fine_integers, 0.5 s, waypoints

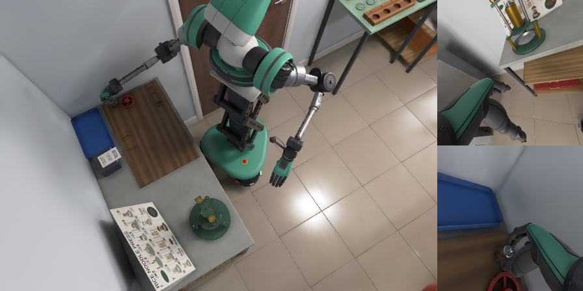R 477 -607 61, -1 -1 -100, 42 -91 0, 35, tips 15 23 124, 24 73 125, 6 73 125, -10 40 65, -21 39 59. L 226 441 121, -1 -1 -100, -98 -18 2, 96, tips 15 12 123, 21 -101 126, 4 -106 126, -13 -107 122, -28 -104 102. Base. Camera 720 576 1609, -26 -29 -92, -65 76 -5
47736,-60715,6125,30607,6813,-142,3452,1541,2337,12368,2353,7323,12507,633,7256,12475,-1004,4047,6544,-2123,3936,5904,22579,44107,12076,24018,-20030,-105,9600,1504,1186,12307,2117,-10113,12567,362,-10604,12574,-1263,-10718,12188,-2790,-10410,10236,0,0,0

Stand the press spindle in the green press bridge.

47740,-60721,6141,30531,7052,-84,2343,1532,2776,12418,2350,6726,12505,630,6497,12523,-1007,4046,6592,-2138,3944,5941,22554,44101,12084,24030,-20041,-42,9600,1497,1200,12346,2133,-10488,12465,367,-10621,12571,-1258,-10715,12191,-2784,-10438,10248,-7,-34,-7
